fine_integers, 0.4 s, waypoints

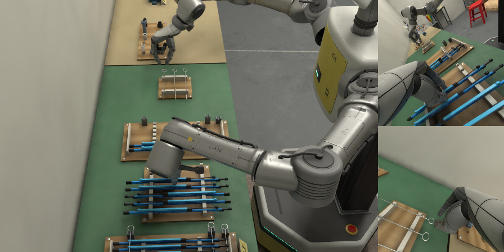R 667 -229 50, 2 21 -98, 100 -7 0, 4, tips 16 36 134, 17 65 136, 7 47 80, -11 43 72. L 634 315 36, 0 0 -100, 4 100 0, 3, tips 17 -40 134, 26 -59 136, 7 -59 135, -11 -44 71. Base. Camera 622 1062 1002, -3 -70 -71, -100 4 0
66650,-22929,5023,-21880,-20401,-2309,385,1613,3595,13427,1698,6488,13560,671,4714,8010,-1065,4336,7166,63353,31471,3555,644,31384,60,335,1671,-3951,13431,2561,-5873,13561,714,-5940,13522,-1066,-4352,7114,0,0,0

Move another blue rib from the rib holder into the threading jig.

66642,-22933,5031,-21879,-20400,-2310,357,1585,3662,13363,1608,6500,13582,669,4699,7983,-1047,4363,7146,63351,31457,4206,648,31383,64,0,1759,-4937,13104,2468,-5407,13375,627,-5605,13358,-1066,-4352,6864,14,16,-3
